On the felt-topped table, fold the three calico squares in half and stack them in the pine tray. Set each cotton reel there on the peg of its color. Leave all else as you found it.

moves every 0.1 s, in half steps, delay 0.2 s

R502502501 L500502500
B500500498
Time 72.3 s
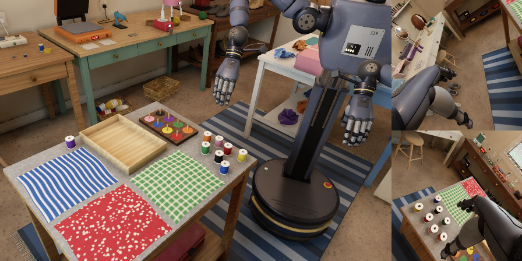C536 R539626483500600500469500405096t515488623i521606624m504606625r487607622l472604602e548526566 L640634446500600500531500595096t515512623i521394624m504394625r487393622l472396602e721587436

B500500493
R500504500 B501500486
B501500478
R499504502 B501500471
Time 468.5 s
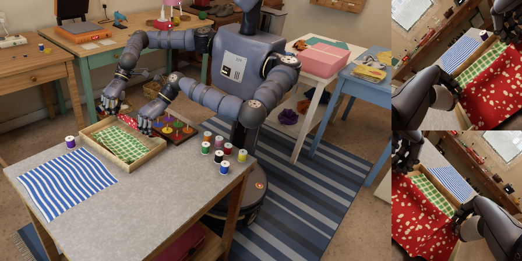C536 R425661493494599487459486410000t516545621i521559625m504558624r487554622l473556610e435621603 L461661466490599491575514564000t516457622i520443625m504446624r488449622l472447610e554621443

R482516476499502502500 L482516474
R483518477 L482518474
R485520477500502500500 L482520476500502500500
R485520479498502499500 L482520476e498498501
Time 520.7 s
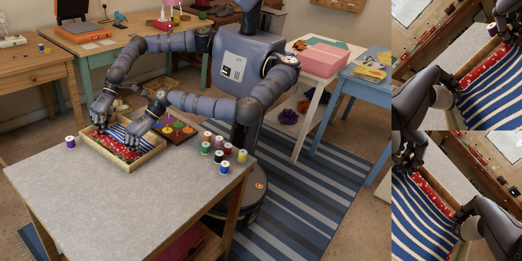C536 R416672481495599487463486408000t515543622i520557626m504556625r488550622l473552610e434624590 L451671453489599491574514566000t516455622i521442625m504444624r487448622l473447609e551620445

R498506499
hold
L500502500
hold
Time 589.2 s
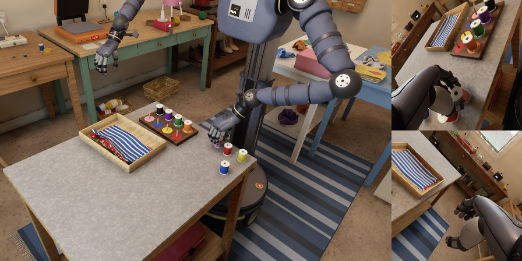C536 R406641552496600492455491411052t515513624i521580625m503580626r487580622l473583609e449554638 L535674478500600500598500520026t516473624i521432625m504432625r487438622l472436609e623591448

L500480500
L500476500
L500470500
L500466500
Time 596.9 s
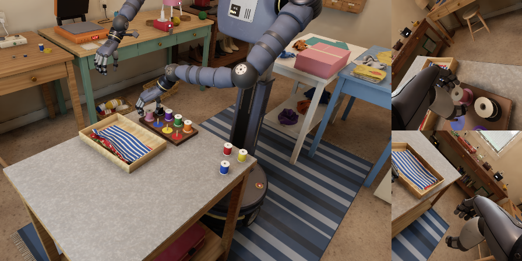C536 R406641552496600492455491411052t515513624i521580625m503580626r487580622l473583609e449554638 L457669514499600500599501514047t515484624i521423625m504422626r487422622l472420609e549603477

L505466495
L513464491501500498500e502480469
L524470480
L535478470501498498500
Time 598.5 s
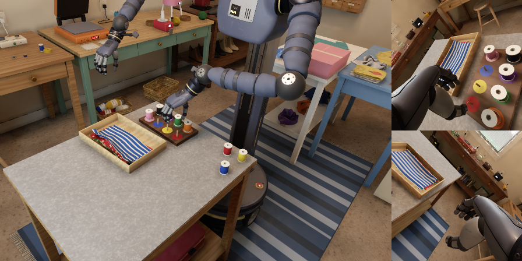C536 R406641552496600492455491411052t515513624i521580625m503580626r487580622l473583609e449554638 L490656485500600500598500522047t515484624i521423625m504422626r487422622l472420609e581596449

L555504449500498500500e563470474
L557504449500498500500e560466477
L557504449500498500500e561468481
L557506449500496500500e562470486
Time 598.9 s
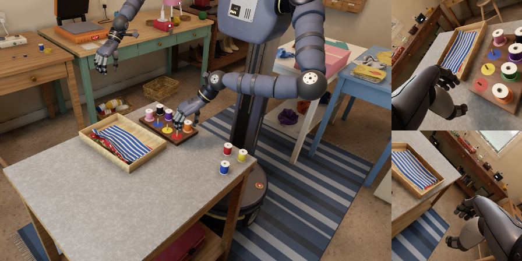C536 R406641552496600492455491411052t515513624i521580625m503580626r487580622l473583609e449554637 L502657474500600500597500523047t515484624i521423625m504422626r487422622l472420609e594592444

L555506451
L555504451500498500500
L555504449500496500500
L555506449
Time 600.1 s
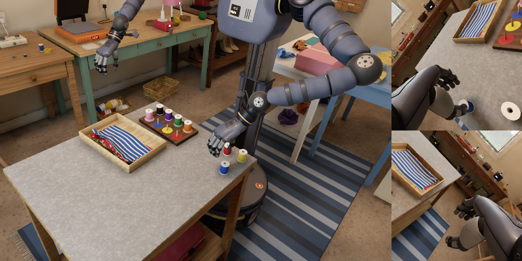C536 R406641552496600492455491411052t515513624i521580625m503580626r487580622l473583609e449554638 L535660443500600500595500531047t515484624i521423625m504422626r487422622l472420609e628575441

L511520489
L507520496
L503512497
hold
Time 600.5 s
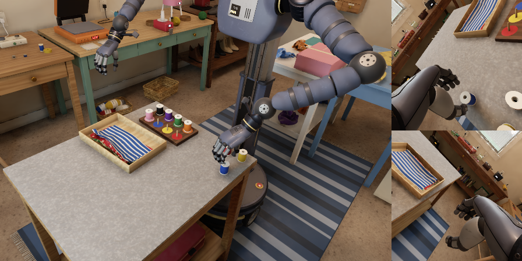C536 R406641552496600492455491411052t515513624i521580625m503580626r487580622l473583609e449553637 L538664440500600500595500531047t515484624i521423625m504422626r487422622l472420609e629574442

hold
hold
L499510502
L499520502
L500524500
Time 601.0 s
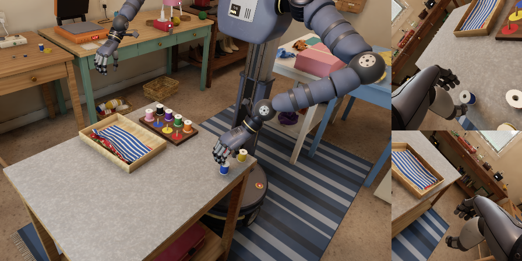C536 R406641552496600492455491411052t515513624i521580625m503580626r487580622l473583609e449553637 L538664440500600500595500531047t515484624i521423625m504422626r487422622l472420609e629574442

L500522500500498500500
L500522500
L502522501
L499522502
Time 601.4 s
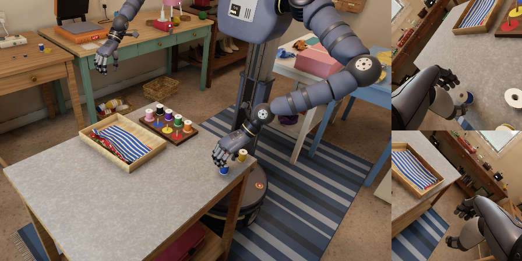C536 R406641552496600492455491411052t515513624i521580625m503580626r487580622l473583609e449553637 L538669440500600500595500532047t515484624i521423625m504422626r487422622l472420609e628578443

L499520502
L500518500
L500514500
hold
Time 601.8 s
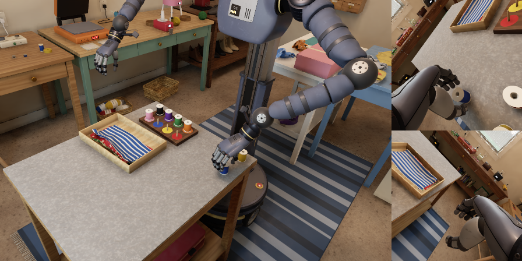C536 R406641552496600492455491411052t515513624i521580625m503580626r487580622l473583609e449553637 L538673440500600500595500532047t515484624i521423625m504422626r487422622l472420609e627580443

hold
Lt500496500i500503500m500505500r500505500l500504500
Lt500495500i500504500l500505500
Lt500495500i500504500m500506500r500506500l500505500
Lt500496500i500504500m500506500r500506500l500505500
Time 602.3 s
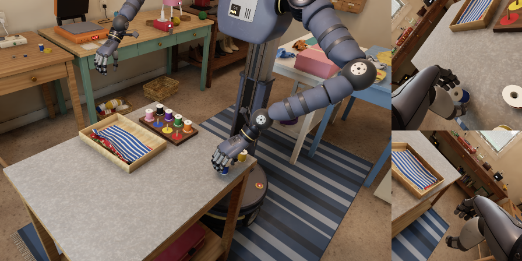C536 R406641552496600492455491411052t515513624i521580625m503580626r487580622l473583609e449553637 L538674440500600500595500532045t515484624i521423625m504424626r487423622l472421609e627581443

Lt500496500i500504500m500506500r500506500l500505500
Lt500496500i500504500m500506500r500506500l500505500
Lt500496500i500504500m500506499r500506500l500505500
Lt499500500i500504500m500501499r500506500l500505500
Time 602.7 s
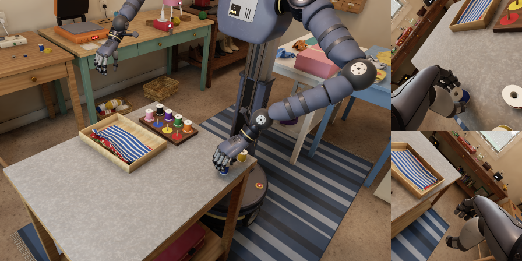C536 R406641552496600492455491411052t515513624i521580625m503580626r487580622l473583609e449553637 L538674440500600500595500532033t515478624i521429625m504432626r487431622l472428609e627581443

Li500504501r500506500l500505500
Li500504501r500506500l500505500
Li500505500r500506500l500506500
Lt500496499i500503499r500499500l501502500
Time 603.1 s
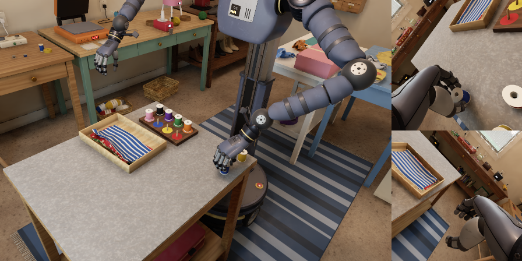C536 R406641552496600492455491411052t515513624i521580625m503580626r487580622l473583609e449553637 L538674440500600500595500532029t515478625i521433625m504433625r487439622l472434609e627581443

Lt501490498i499504498m500502499
Lt502484497i499506498m500503499
Lt502484496i499508497
Lt501485497i500509498m500504499
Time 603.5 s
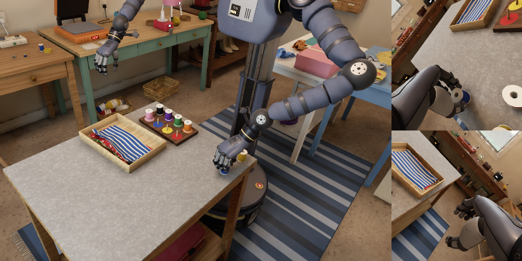C536 R406641552496600492455491411052t515513624i521580625m503580626r487580622l473583609e449553637 L538674440500600500595500532028t515477624i521435626m504434625r487441622l473438609e627581443

Li500510498r500501500
Lm500505499
Li499510497
hold
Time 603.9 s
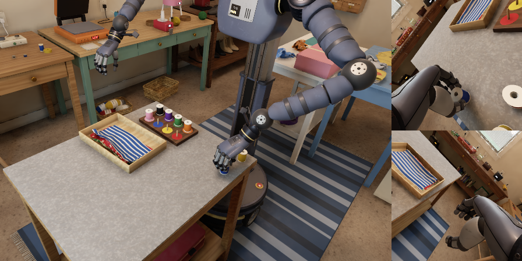C536 R406641552496600492455491411052t515513624i521580625m503580626r487580622l473583609e449553637 L538674440500600500595500532026t515475624i521434626m504433625r487440622l473438609e627581443

hold
L502496501
L502488501
L500480500
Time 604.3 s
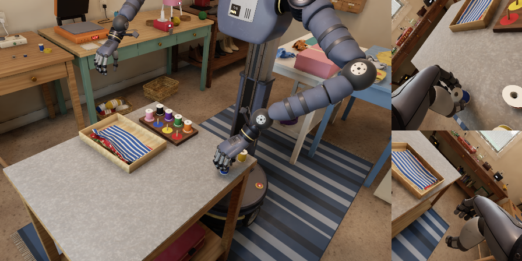C536 R406641552496600492455491411052t515513624i521580625m503580626r487580622l473583609e449553637 L538674440500600500595500532026t515475624i521435626m504434625r487441622l473438609e627581443

L500474500
L500468500
L498464501
L493458504
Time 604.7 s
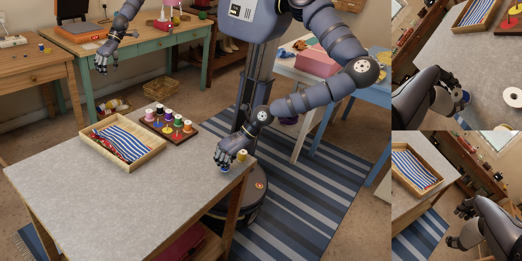C536 R406641552496600492455491411052t515513624i521580625m503580626r487580622l473583609e449553637 L539669440500600500595500532026t515475624i521435626m504434625r487441622l473438609e628578443

L486454513
L475458522
L464468532e482494489
L454478539500502500500
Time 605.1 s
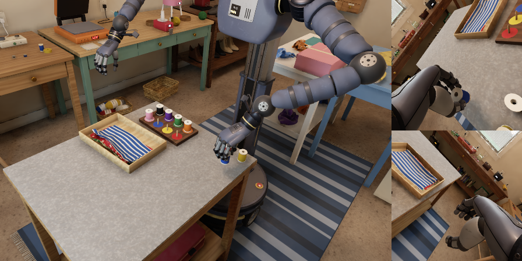C536 R406641552496600492455491411052t515513624i521580625m503580626r487580622l473583609e449553637 L537660441500600500595500532026t515475624i521435626m504434625r487441622l473438609e630574442

L449486544500504500500
L448494546
L450500547500502500500
L450504547500502500500
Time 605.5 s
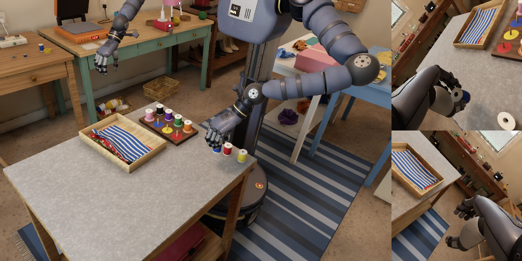C536 R406641552496600492455491411052t515513624i521580625m503580626r487580622l473583609e449554637 L527654451500600500595500530026t515475624i521435626m504434625r487441622l473438609e621578440

L451502545
L449502544500502500500e447522498
L448502546e444520499
L448502546499502502500e443520503
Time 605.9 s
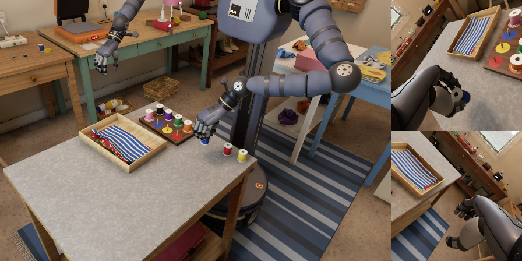C536 R406641552496600492455491411052t515513624i521580625m503580626r487580622l473583609e449554638 L517654459500600500596500529026t515475624i521435626m504434625r487441622l473438609e613583440

L450504547e444522508
L450502547500502500500e441524511
L448502546e441522513
L448502546500502500500
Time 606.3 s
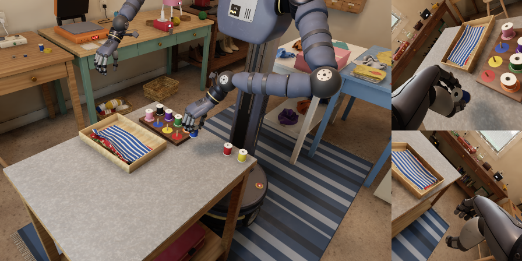C536 R406641552496600492455491411052t515513624i521580625m503580626r487580622l473583609e449554638 L506654469500600500596500528026t515475624i521435626m504434625r487441622l473438609e601588442

L448502546
L448504546
L448502546500502500500
L450502547t500486497m500505498e440508521
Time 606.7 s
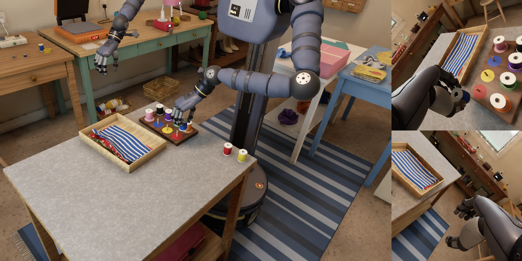C536 R406641552496600492455491411052t515513624i521580625m503580626r487580622l473583609e449554638 L495654479500600500596500527026t515475624i521435626m504434625r487441622l473438609e588594446

L450502547499502502500e440506523
L451504545
L451504543500502500500
L456502540
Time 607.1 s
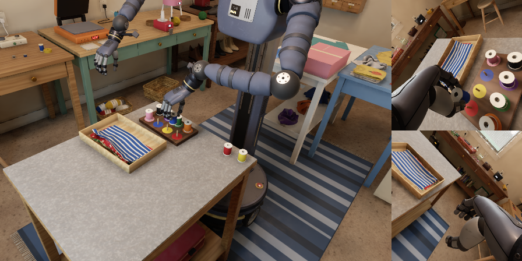C536 R406641552496600492455491411052t515513624i521580625m503580626r487580622l473583609e449554638 L483655491500600500597500526026t514476624i521435626m504434625r487441622l473438609e572598453

L459504537500502500500
L464508532
L469512529499502502500
L477514523
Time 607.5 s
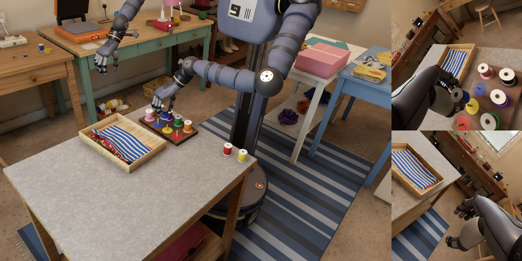C536 R406641552496600492455491411052t515513624i521580625m503580626r487580622l473583609e449554638 L474655498500600500597500525026t514476624i521435626m503434625r487441622l473438609e565599458

L483514516e480496511
L487514511
L492514506
L497512505
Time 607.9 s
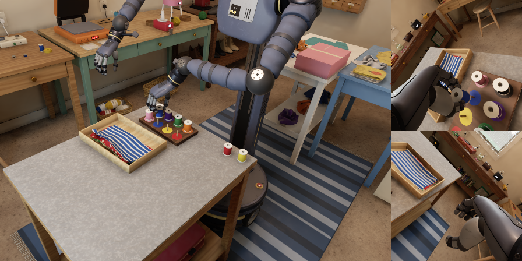C536 R406641552496600492455491411052t515513624i521580625m503580626r487580622l473583609e449554638 L469657504500600500597500524026t514476624i521435626m503434625r487441622l473438609e559600463

hold
hold
hold
L501504498
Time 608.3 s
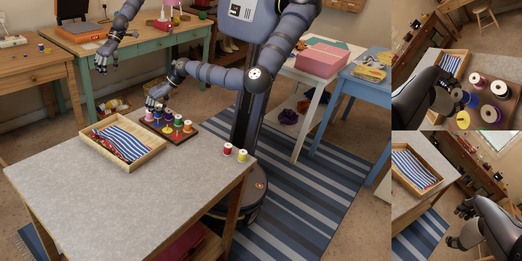C536 R406641552496600492455491411052t515513624i521580625m503580626r487580622l473583609e449554637 L468659505500600500597500524026t514476624i521435626m503434625r487441622l473438609e558601465

L501508498
L501512498
L500514500
L499514502
L502514501
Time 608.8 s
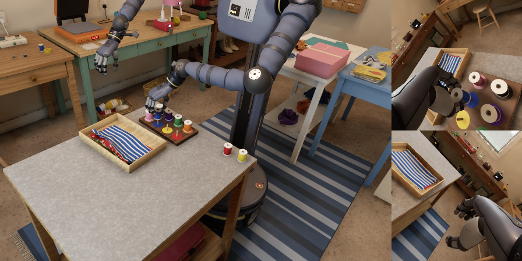C536 R406641552496600492455491411052t515513624i521580625m503580626r487580622l473583609e449554637 L468661504500600500597500524026t514476624i521435626m503434625r487441622l473438609e558601465

L502512501
L500512500
L500512500
L500514500
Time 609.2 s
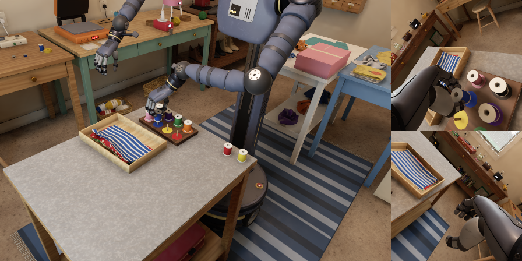C536 R406641552496600492455491411052t515513624i521580625m503580626r487580622l473583609e449554637 L468663505500600500597500524026t514476624i521435626m503434625r487441622l473438609e559602466

L500514500
L500512500
L500512500
L500512500
